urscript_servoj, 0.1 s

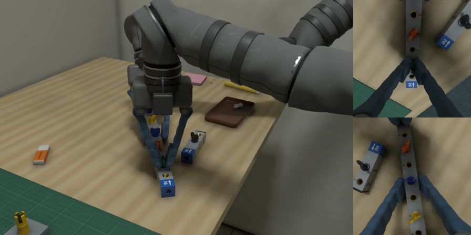R joints 43 -2 11 65 145 144 32, 629 -157 820, -2 50 -86, 100 3 0, 24. L joints 62 -5 -53 52 86 -123 -10, 625 -27 842, 0 0 -100, -99 11 0, 4. Camera 686 507 1207, -14 -88 -46, -99 15 1
servoj([0.7458, -0.0426, 0.1998, 1.1394, 2.5320, 2.5056, 0.5623]) # right
rq_move(205) # right
servoj([1.0829, -0.0840, -0.9283, 0.9086, 1.5047, -2.1450, -0.1746]) # left
rq_move(246) # left

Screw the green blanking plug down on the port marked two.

rq_move(255) # right
servoj([1.0856, -0.0797, -0.9386, 0.9125, 1.5113, -2.1385, -0.7230]) # left
rq_move(255) # left
